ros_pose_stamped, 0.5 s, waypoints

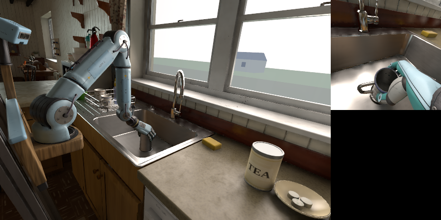R 716 19 102, 32 31 -89, 70 -71 0, 63, tips 15 9 124, 21 86 125, 4 87 125, -13 83 121, -28 82 110. Camera 110 -787 616, 65 69 -31, 74 -67 7
pose: {position: {x: 0.7162, y: 0.0186, z: 0.1020}, orientation: {x: -0.901, y: -0.368, z: -0.213, w: 0.086}}
gripper: {position: 0.0626}
thumb: {thumb_x: 0.0151, thumb_y: 0.0089, thumb_z: 0.1245}
index: {index_x: 0.0214, index_y: 0.0858, index_z: 0.1253}
middle: {middle_x: 0.0038, middle_y: 0.0873, middle_z: 0.1252}
ring: {ring_x: -0.0129, ring_y: 0.0830, ring_z: 0.1215}
little: {little_x: -0.0276, little_y: 0.0820, little_z: 0.1096}

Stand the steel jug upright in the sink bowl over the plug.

pose: {position: {x: 0.7160, y: 0.0178, z: 0.0928}, orientation: {x: -0.901, y: -0.368, z: -0.213, w: 0.086}}
gripper: {position: 0.0472}
thumb: {thumb_x: 0.0157, thumb_y: 0.0421, thumb_z: 0.1185}
index: {index_x: 0.0199, index_y: 0.0680, index_z: 0.1235}
middle: {middle_x: 0.0047, middle_y: 0.0755, middle_z: 0.1231}
ring: {ring_x: -0.0119, ring_y: 0.0779, ring_z: 0.1216}
